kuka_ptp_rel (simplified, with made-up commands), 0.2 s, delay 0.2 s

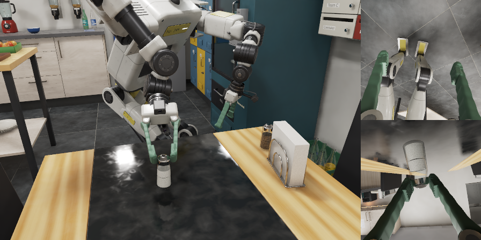R joints -7 129 1 119 -52 -59 19, 564 -701 869, 55 -71 -44, 79 62 0, 32. L joints 117 -7 -97 76 -84 9 173, 457 -53 694, -29 0 -96, 0 -100 1, 124. Torso joints 278. Camera 921 -1183 1222, -49 78 -40, 85 52 -3

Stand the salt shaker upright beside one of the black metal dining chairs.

R: PTP_REL {A1 -1.70, A2 -0.10, A3 0.94, A4 -0.78, A5 -0.21, A6 -0.25, A7 0.31}
R: GRIP(0.1)
L: PTP_REL {A1 -0.01, A2 -0.10, A3 -0.07, A4 -0.32, A5 0.01, A6 0.09, A7 -0.20}
